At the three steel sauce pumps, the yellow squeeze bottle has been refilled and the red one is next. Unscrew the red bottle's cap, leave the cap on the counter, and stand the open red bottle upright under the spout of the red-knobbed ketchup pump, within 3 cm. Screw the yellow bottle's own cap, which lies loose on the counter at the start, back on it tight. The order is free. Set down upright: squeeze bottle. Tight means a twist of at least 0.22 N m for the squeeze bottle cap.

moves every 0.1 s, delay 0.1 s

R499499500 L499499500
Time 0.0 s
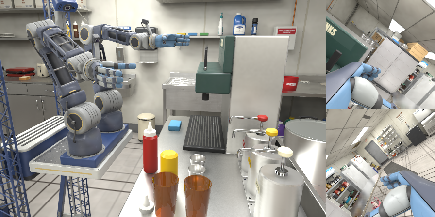C517 R477520404597498477477511403081t513490603i518589604m503590605r489590602e383497495 L514501502533500405405502467080t513510603i518411604m503411605r489410602e405497580

hold
Ri501500500r500491501
Rm501500500r500464495
Ri502500500m502500500r502446473
Rr502456456
Rr502479460
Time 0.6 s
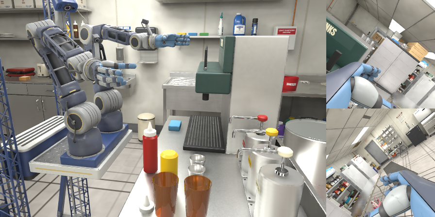C517 R477520404597498477477511403081t513490603i519589604m504590605r489555597e383497495 L514501502533500405405502467080t513510603i518411604m503411605r489410602e405497580

hold
hold
Rr500500497
R499501501 L499501501
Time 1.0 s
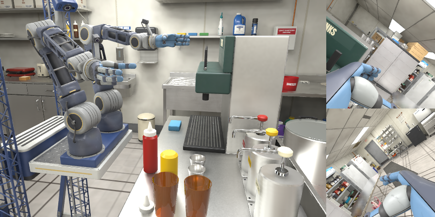C517 R477520404597498477477511403081t513489603i520589604m505590605r491534557e383497495 L514501502533500405405502467080t513510603i518411604m503411605r489410602e405497580

R499505501e500506500 L499505501e500506500
R499511500e500513500 L499511500e500513500
R499517500e500519500 L499517500e500519500
R499521500e500521500 L499521500e500521500
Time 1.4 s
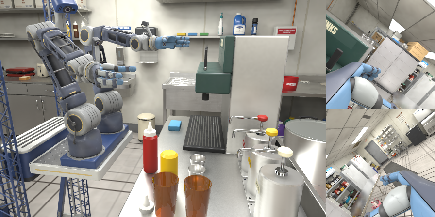C517 R477524404597498477477511403081t513489603i520589604m505590605r491534556e383502495 L514505502533500405405502467080t513510603i518411604m503411605r489410602e405502580

R499525500e500521498 L499525501e500522500
R499526500e500521498 L499526500e500521499
R499523500e500521499 L499523500e500521500
R499520501e500521500 L499520500e500521500
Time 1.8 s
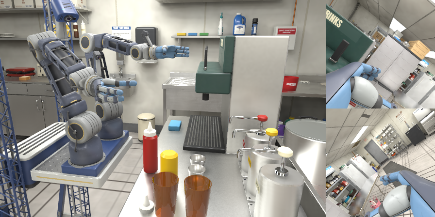C517 R477535404597498477477511403081t513489603i520589604m505590605r491534556e383511494 L514515502533500405405502467080t513510603i518411604m503411605r489410602e406511580

R499520501e500521500 L499520501e500521500
R499519500e500521501 L499519501e500521500
R499519500e500521500 L499519500e500521500
R499520500e500521500 L499520500e500521500
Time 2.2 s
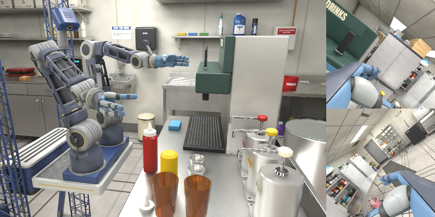C517 R477544404597498477477511403081t513489603i520589604m505590605r491534556e383520494 L514524502533500405405502467080t513510603i518411604m503411605r489410602e405520580

R499521500e500521500 L499521500e500521500
R499520500e500521500 L499520500e500521500
R499519501e500521500 L499519500e500521500
R499520501e500521500 L499520500e500521500
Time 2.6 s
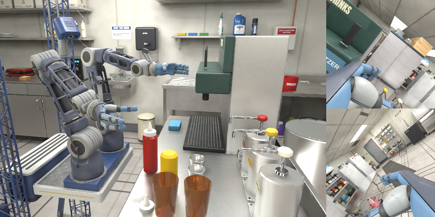C517 R477553404597498477477511403081t513489603i520589604m505590605r491534556e383529494 L514533502533500405405502467080t513510603i518411604m503411605r489410602e406529580

R499520500e500521500 L499521501e500521500
R499520500e500521500 L499521501e500521500
R499520500e500521500 L499519500e500521500
R499519500e500521501 L499518500e500521501
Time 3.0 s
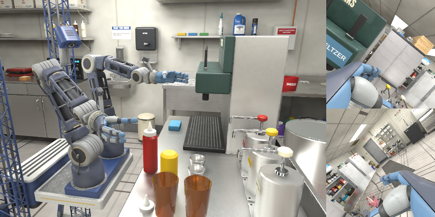C517 R477562404597498477477511403081t513489603i520589604m505590605r491534556e383538494 L514543502533500405405502467080t513510603i518411604m503411605r489410602e406538580

R499515500e500521502 L499515500e500521501
R499509501e500516502 L499509501e499516501
Le499507500
R499500500
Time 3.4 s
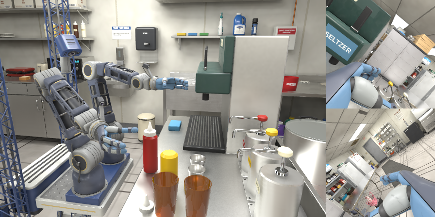C517 R477567404597498477477511403081t513489603i520589604m505590605r491534556e383545495 L514548502533500405405502467080t513510603i518411604m503411605r489410602e405545580

L499500500
hold
hold
R502500503501499501500t500505501i500494501m500495500 L498503499500500499500
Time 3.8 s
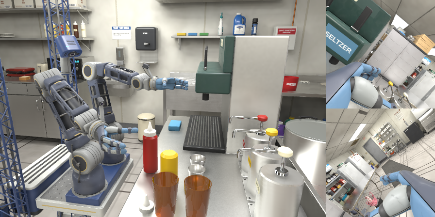C517 R477567404597498477477511403081t513489603i520589604m505590605r491534556e383545495 L514548502533500405405502467080t513510603i518411604m503411605r489410602e405544580

R506501507502497503500i500492501 L497508497
R510501512503494506500m500495500 L495514494501501497500
R514501517504491508500t500505500m500495500 L494520493502501496500
R518501521506490511500t500505501i500499500m500498500 L492526491503501495500
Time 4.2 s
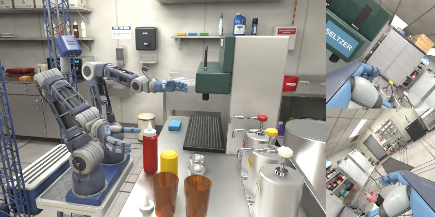C517 R481568408598505483483513402076t513494604i520581605m505584605r491534556e382545496 L512553500532500405405505468080t513510603i518411604m503411605r489410602e405544577

R519503524507490513500t500515502i500494501m500494500r500500498 L491531490504502494500
R517504525507490514500t500504501i500498500m500498500r501500500 L491534490505503493500
R516505526507491514500t500498499i500501500 L491535491506504494500
R514506526506493515500r500500501 L494532491508505494500
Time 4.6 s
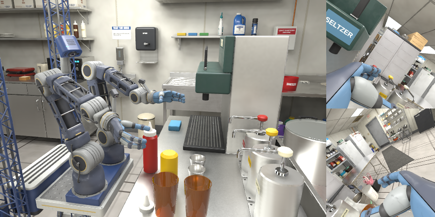C517 R489570418597525499494521402062t513504606i520578606m505580605r492534555e384544498 L509566496529503404405515472080t513510603i518411604m503411605r489410602e408542573

R512506527506494516500 L498529490509506495500
R510506527506494516500 L501526491510507496500
R509506527506495517500 L501523494510508497500
R508506527505497517500e511497504 L500522497510509499500
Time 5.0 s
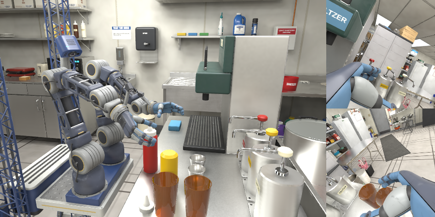C517 R493574429589544509497527404069t513498604i520580606m505580605r492534556e389543502 L508578492522513403405524482080t513510603i518411604m503411605r489410602e414541569

R506506526504498518500 L499521500510509500500
R504506526504499518500 L497521502510509501500
R502506526503500518500 L494521503510509501500
R500505527503501518500 L492520503510509502500
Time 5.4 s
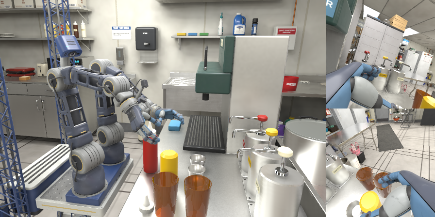C517 R496578442572567516490533406070t513498604i520580606m505580605r492534556e395542504 L507589492507529405403526500080t513510603i518411604m503411605r489410602e420540567

R499503526502502518500 L491520504510510502500
R498502526501502518500 L490520504510510503500
R497502526500503518500 L489520504509510503500
R495501526500504518500 L487519503509510503500
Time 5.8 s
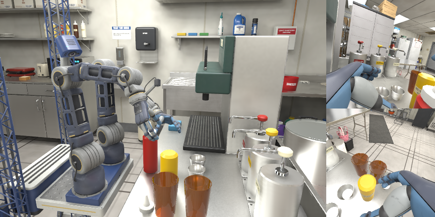C517 R495580453552584516479530407070t513498604i520580606m505580605r492534556e400541504 L503599493493543410404521518080t513510603i518411604m503411605r489410602e422539566

R494499526499505518500 L486520503509510504500
R493497526498506517500 L487518502508510504500
R492496526497506517500 L489516501508510504500
R491495526497506517500 L492513499508510504500
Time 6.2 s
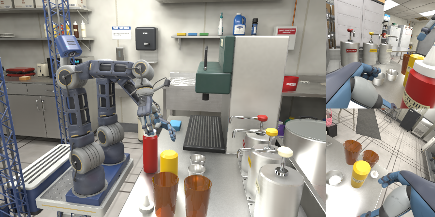C517 R492580464530595510465521409070t513498604i520580606m505580605r492534556e407540501 L497607494477552418407512534080t513510603i518411604m503411605r489410602e425539565

R491493526497507516500 L496510499507510504500
R491493525496507515500 L497507499506509503500
R491493523496506513500 L498505499505507503500
R492494517497504510500 L497504499503505502500
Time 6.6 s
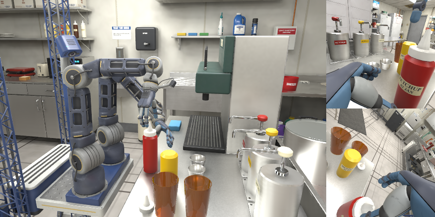C517 R488578474510599503454508412070t513498604i520580606m505580605r492534556e412539499 L496612494464558427411504546080t513510603i518411604m503411605r489410602e429539562

R495495510499503506500 L497503499502503501500
R497497505
R498499502500500501500 L499499500
hold
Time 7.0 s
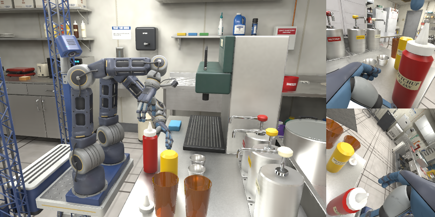C517 R486576479500600500449500414070t513498604i520580606m505580605r492534556e416539497 L495613494459560431414500551080t513510603i518411604m503411605r489410602e430539560

hold
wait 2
L498499500
R498499500 L498498500
hold
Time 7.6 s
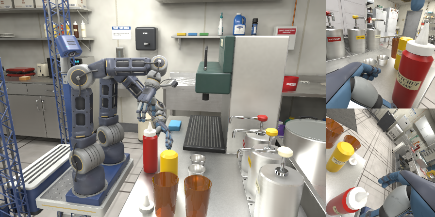C517 R485576479500600500450500414070t513498604i520580606m505580605r492534556e416539497 L495613494460560431414500551080t513510603i518411604m503411605r489410602e430539560

hold
hold
R499503499 L497501496
R500507499t500504500i500496500m500497500 L494502490
R501514498t500510501i500497500m500496500r500500499 L490504480
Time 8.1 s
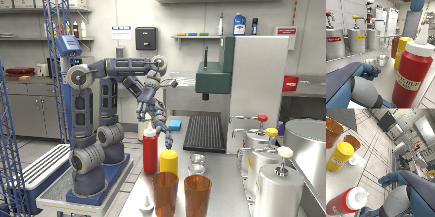C517 R485577478500600500450500414069t513498604i520580606m505580605r492534556e416539497 L494613493460560431414500551080t513510603i518411604m503411605r489410602e430539560

R502521498t500503500i500497500m500497500r500501500 L487506473
R502523497500501499500t500511500i500496500m500495500r500500499 L486507470
R502521498t500498500i500499500m500499500r500500501 L487506472
R501517498 L488505477
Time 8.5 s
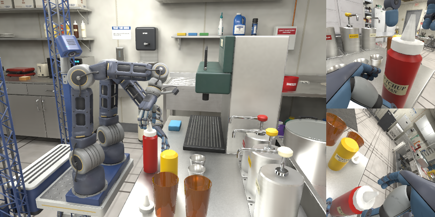C517 R487586477500600500449500414056t513507605i520576606m505575605r492534555e417539496 L489616481459560431414500551080t513510603i518411604m503411605r489410602e432539557

R500513498t500499500i500497500m500498500 L490504482
R499508499t500507500i500498500m500497500r500500499 L493502488
R499505500t500502500i500497500r500500499 L495501493501500500500
R499502500t500510500i500495500m500494500
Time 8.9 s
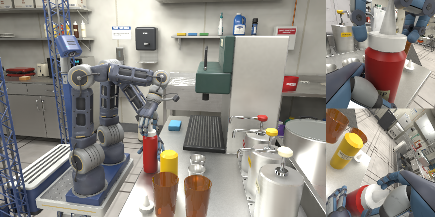C517 R487591477501600500449500414053t513508605i520574606m505573605r492534555e417539496 L486618475460560431414500551080t513510603i518411604m503411605r489410602e432539555

R499500500t500498500i500499500m501500500 L498500500500500500500
Rm500501500r500500501 L499500500
Ri500496500m500495500 Lt500496501m500505500r500505500
Ri500496500m500495500 L499499500t500499500
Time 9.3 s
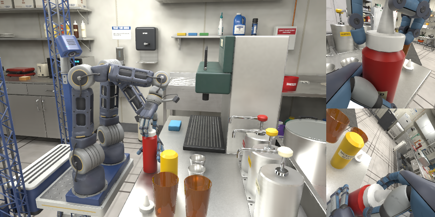C517 R487592477501600500449500414052t513507605i520572606m505572605r492534555e417539496 L486618474459560431414500551080t513510603i518411604m503411605r489410602e433539555

Rm500495500 Lt500501500m500505500r500505500
Rt500499500i500495500m500501500 Lm500505500r500505500
Rm500501500 Lm500505500r500505500
Ri500500499m500499500 Lm500505500r500505500
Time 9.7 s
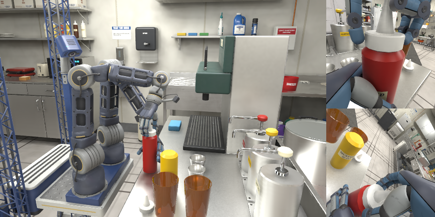C517 R487592477500600500449500414049t513506605i520567606m505568605r492534556e417539496 L486618474459560431414500551080t513510603i518411604m503417605r490417602e433539555

Rt501514499i499494499m500492498r500500498 Lm500505500r500505500
Rt502529495i499487498m500485496 Lm500505500r500505500
Rt503538489i499481496m499481494r500500497 Lm500505500r500505500
Rt502535490 Lm500505500r500505500
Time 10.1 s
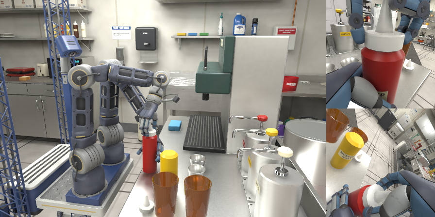C517 R487592477501600500449500414043t513510605i520566605m505566605r492534554e417539496 L486618474459560431414500551080t513511603i518411604m503424605r490423602e433539555

Rt503537488i498478495m499478493r500500498 Lm500505500r500505500
Rr500500498 Lm500505500r500505500
Rt503537488r500500498 Lm500505500r500499500
Rr500500498 Lt500489503i500504501m500501500r500497500
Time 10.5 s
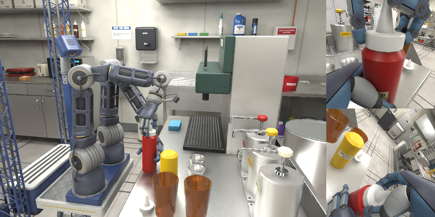C517 R487592477500600500449500414042t513510605i520565605m504565605r492534552e417539496 L486618474460560431414500550078t513511603i518411604m504428605r490427602e433539555

Lt500473504i500512503m500504499
Ri498480495r500500498 Lt501459501i499520504m500509498r500499500
R499499501500498500500 Lt502461498i499520503m500513497r500503500
R499499501500495500500 L500499500500501500500t502467496i499517502m500519496r500506500
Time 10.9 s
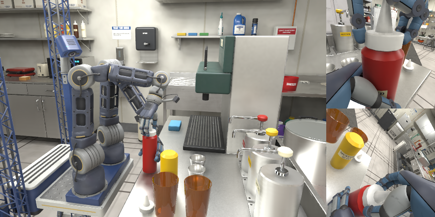C517 R487592477500600500449500414042t514510605i521564605m504565605r492534550e417539496 L486618474460560431414500550057t512495606i517421607m504427605r490425602e432539555

R499499501500490500500t501538488i497480495r500501498 L499499500500502500500t502470495i500516501
R499499501500484500500 L499499500500502500500m500518496r500504500
R499499501500476500500 L499499500500503500500r500499500
R499499501500469500500t496539488m501481494r500501499 L499499500500505500500
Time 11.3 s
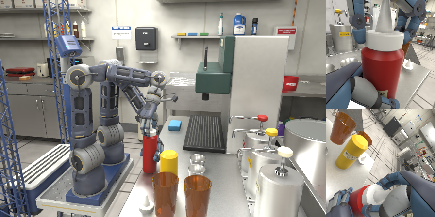C517 R487592477500600500465500406042t519510605i519565605m503563605r492535547e412539499 L486618474458560431415500552051t514493606i517428608m503430605r489428602e433539554

R498499501500462500500t491539487m502483494 L498499500501506500500t499471496i501508501m501517496
R498499501500454500500t486538487r500501500 L498499500501507500500t497471496r500501500
R499499501500449500500t484538487i500479494r500501500 L498499499500508500500
R499499500500447499500 L499499499500509500500
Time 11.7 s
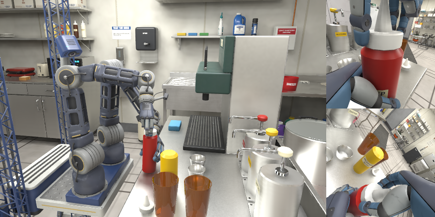C517 R487592477500600500523500403042t517510605i519565605m504564605r492536547e395542503 L485618474453560435419500558053t513494606i517425608m503430605r489427602e435539553

R498499500500447499500 L500499500500508500500
R498499500500447500500t504538489i498482496m499479493 L500499501500507500500
R498499499500447500500 L500499501500507500500
R499499498500447500500t508538489m499478493 L500499501500508500500
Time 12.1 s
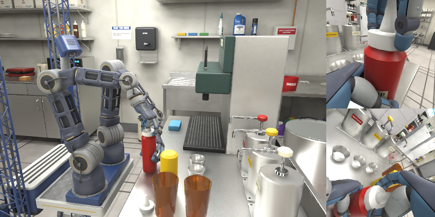C517 R487591477500600500585500447042t505510604i521563605m506566605r492536547e381545493 L485618474447560440425500567053t512494605i518425608m503430605r489427602e438540550

R499499498500448500500e493507440 L500499501500507500500
R499499499500449500500 L500499501500507500500
R500499499500449500500t506539488i497482495 L499499501500507500500
R500499499500449500500 L499499501499507500500
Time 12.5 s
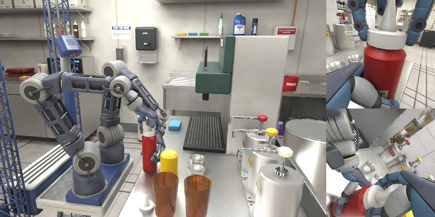C517 R487591477500600500598500520042t509510604i521563605m507565605r492536547e382548468 L485618474441560447433499574053t512494606i518425608m503431605r489427602e441540547

R500499499500449500500e529511441 L499499501499507500500
R500499499500449500500t505539488m498480493 L499499501499507500500m501515497
R500500499500448500500e545515448 L499499501499507500500
R500500499500447501500 L498499501499507500500
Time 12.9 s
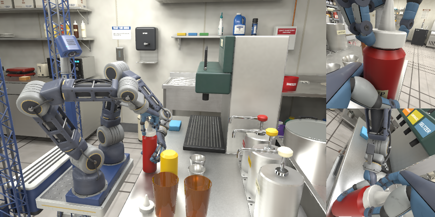C517 R487591477501600500557499582042t512510604i521564605m506565606r492536547e397554445 L485618475435560453441499580053t513494606i517425608m503431605r489428602e444541545

R500500499499447501500 L498499501499507499500
R500500500499447500500 L498499501499507499500
R500500500500447500500 L498499501499507499500
R500500499499448500500 L498499500499507500500
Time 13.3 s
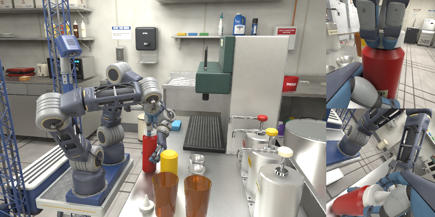C517 R487591477501600500483500599042t513510604i520564605m505565605r492536547e421561431 L485618475431560460449499586053t514494606i517425608m504431605r489428602e447542542

R500500499499452500500 L498499500499507500500
R500500500499460500500 L498499501499506499500
R499499500499470500500e525500508 L499499501499504499500
R499497499498482500500e510492513 L499500500499503499500
